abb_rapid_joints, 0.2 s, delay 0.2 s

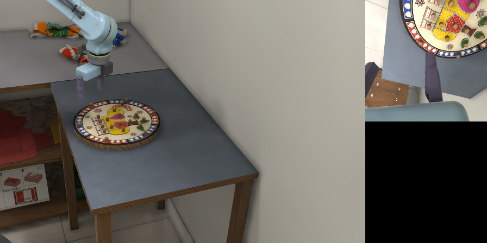R joints -27 37 -53 101 14 74 -4, 544 -69 186, -4 5 -100, 83 56 -1, 72. Torso joints 495. Base. Camera 292 -1278 831, 35 77 -53, 92 -38 6
MoveAbsJ [-26.7,37.1,-53.0,101.2,14.3,73.8,-3.7], vmax, fine, tool0;
g_MoveTo 72.0;
Set_torso [495.2];
Set_base [0.0,0.0,0.0];

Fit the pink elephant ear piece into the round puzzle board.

MoveAbsJ [-28.7,36.2,-54.7,103.7,15.2,69.3,-2.4], vmax, fine, tool0;
